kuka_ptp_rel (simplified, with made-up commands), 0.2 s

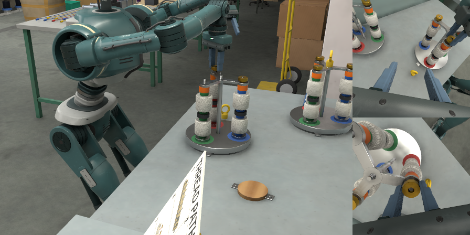R joints 103 -4 -84 76 -79 97 -155, 411 106 263, 0 0 -100, -83 55 0, 32. L joints 97 96 -74 114 -57 70 -30, 400 346 338, 47 -57 -67, -77 -64 0, 55. Torso joints 343. Base. Camera 773 -1268 698, -32 85 -41, 94 35 0

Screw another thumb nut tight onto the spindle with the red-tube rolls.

R: PTP_REL {A1 1.77, A2 0.30, A3 -2.15, A4 0.22, A5 2.13, A6 -1.84, A7 19.35}
R: GRIP(0.3)
L: PTP_REL {A1 0.02, A2 -0.04, A3 0.04, A4 0.00, A5 -0.02, A6 0.03, A7 0.07}
